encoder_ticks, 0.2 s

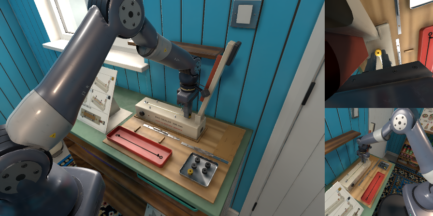R joints 43 59 64 0 57 79, 467 -386 104, 0 0 -100, -85 53 0, 18. Torso joints 584. Base. Camera -168 -311 600, 81 4 -59, 1 -100 -6
2542,2720,2779,2046,2693,2946,18,584,0,0,2048

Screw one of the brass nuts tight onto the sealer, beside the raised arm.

2542,2722,2776,2046,2691,3274,15,584,0,0,2048
